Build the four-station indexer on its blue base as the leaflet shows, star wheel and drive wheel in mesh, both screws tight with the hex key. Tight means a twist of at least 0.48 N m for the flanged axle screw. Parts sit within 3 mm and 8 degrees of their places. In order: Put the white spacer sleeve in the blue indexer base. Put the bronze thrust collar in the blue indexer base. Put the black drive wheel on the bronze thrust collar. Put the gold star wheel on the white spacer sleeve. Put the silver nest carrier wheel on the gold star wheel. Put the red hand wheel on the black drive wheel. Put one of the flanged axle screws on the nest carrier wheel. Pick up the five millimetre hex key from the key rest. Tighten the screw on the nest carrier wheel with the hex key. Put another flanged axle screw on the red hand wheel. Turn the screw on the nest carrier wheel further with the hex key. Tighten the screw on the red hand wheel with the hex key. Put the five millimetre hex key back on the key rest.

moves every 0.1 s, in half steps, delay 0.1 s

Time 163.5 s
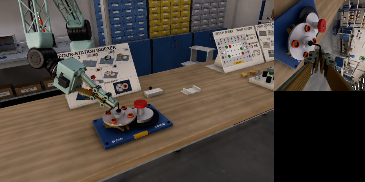C525 R470589416581550468546413481004e401434478

R502504496500484500500
R504504496500476500500
R504504496498472500500
R506502496498472500500
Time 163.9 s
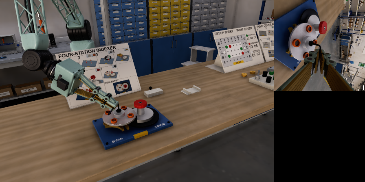C525 R471589416584550478548414486004e399436476

R506502496496474500500
R508502496496474500500
R510500496498472498500
R512500496500470498500
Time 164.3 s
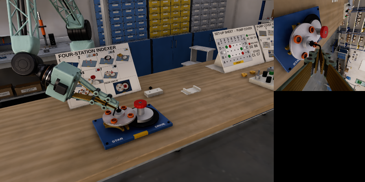C525 R472590415586551495551414497004e399441472

R512502498498472498500
R514502498496476498500
R512500500494478496500
R512502500496474498500
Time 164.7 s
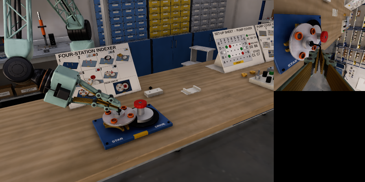C525 R474590414585551516550414508004e401449467

R512502500496474498500
R512502500498476498500
R512502500498476496500
R510502500496476496500
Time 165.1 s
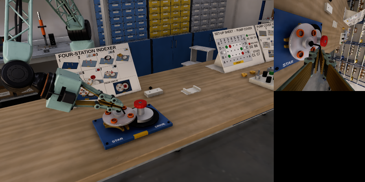C525 R476590414579551534548414518004e405456462

R508500500496476496500
R508500502496476496500
R506502500498484496500
R502502500498500498500
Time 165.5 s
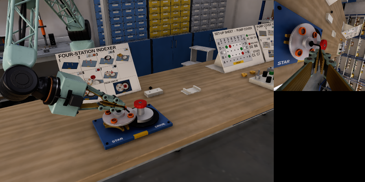C525 R477590414571551549542414528004e410465457

R498502500498516498500
R494500500498526498500
R492500498500526500500
R492500498500526502500
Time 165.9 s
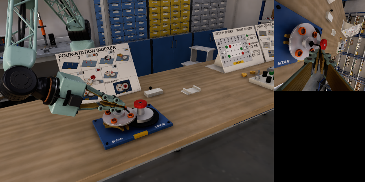C525 R477590414575550543543413525004e408462459

R494500498500528502500
R492498498500528502500
R492498498502526502500
R492498498502524502500
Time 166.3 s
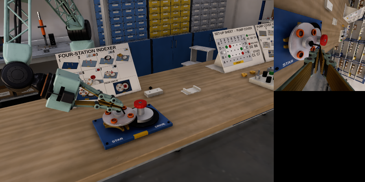C525 R475590414583549525547413516004e403454463

R492498500502526502500
R492498500502528502500
R492498500502526502500
R492498502504524502500
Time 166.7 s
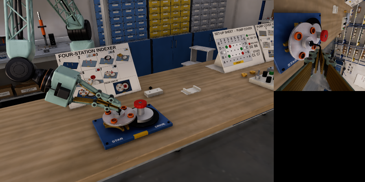C525 R474590415587549507549413506004e400446468

R492498502504524502500
R494498502504526502500
R494498504504526502500
R494498504504524502500
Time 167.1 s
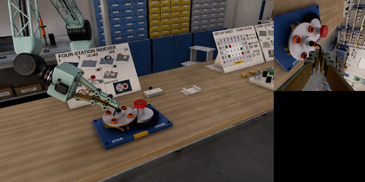C525 R472590415586549488549413495004e399440473

R494498504504522500500
R496500504504520500500
R496502502506514500500
R498502502506508500500
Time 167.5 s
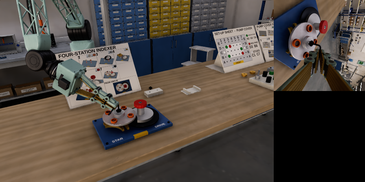C525 R471590416582549470547413485004e401435477

hold
hold
hold
hold
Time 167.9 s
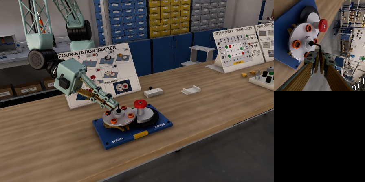C525 R470590416580550468546413481004e401435478

R500502500500494500500
R500502500500492500500
R502502500500490500500
R502500500498494500510
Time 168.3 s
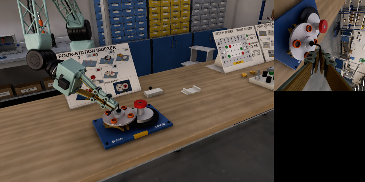C525 R470590416582550471547414482004e401435477

hold
hold
hold
R500500500500500500500
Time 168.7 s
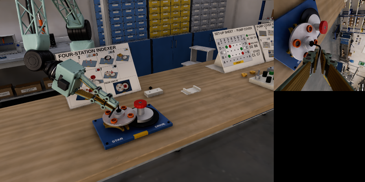C525 R471590416582550474548413485015e400436476

hold
hold
R494498502
R490492504502500504500
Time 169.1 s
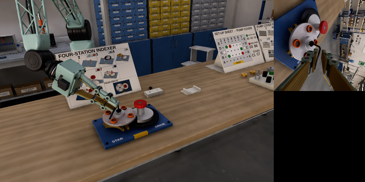C525 R471590416582550474548413485016e400436476

R486486504506500518500
R490482506511500534500
R494480504513500542500
R498482502515500544500
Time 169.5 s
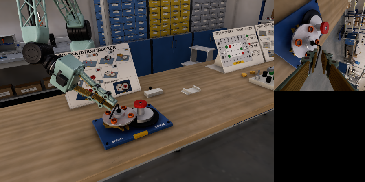C525 R468588417577559476556419482016e402429483

R500486498515500544500
R504488496513500542500
R510492494511500538500
R516494492509500534500
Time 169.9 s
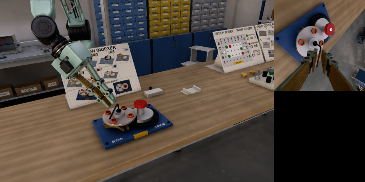C525 R468585417558580483576440475016e411418495

R520494492506500532500
R520494492506500530500
R524496492508500530500
R530498490508502530500
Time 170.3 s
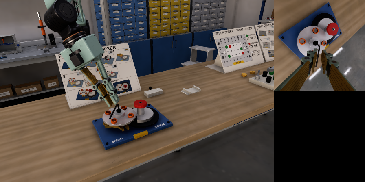C525 R472584416540591488587458472016e421416499

R534500487508502530500
R534498487508500530500
R536504485509500534500
R542512485511500538500
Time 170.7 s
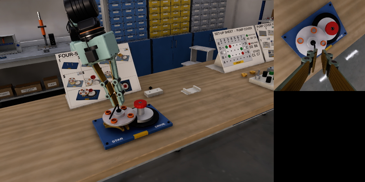C525 R478583414522597494593478470016e432419499

R534522483509500534500
R510534484504500520500
R488532488500500508500
R478522490
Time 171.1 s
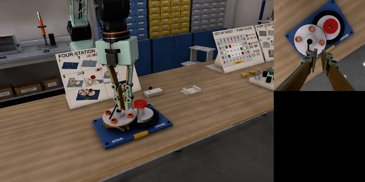C525 R483587411501600501595499469016e445428494

R476514492
R472504494
R464500501
R454500507
